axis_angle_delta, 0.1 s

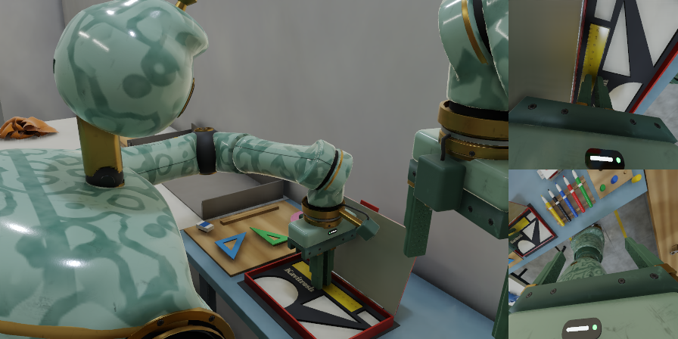R 347 -265 1133, 0 0 -100, -30 -95 0, 110. L 484 51 894, 4 0 -100, -100 0 -4, 8. Base. Camera 17 -452 1369, 51 78 -37, 84 -55 0

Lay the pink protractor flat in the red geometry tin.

right position: 0.0 0.0 0.0
left position: -0.1 0.0 1.3; rotation: 0.00 -0.98 -0.19 0.1; gripper: 0.9
base: 0.0 0.0 0.0
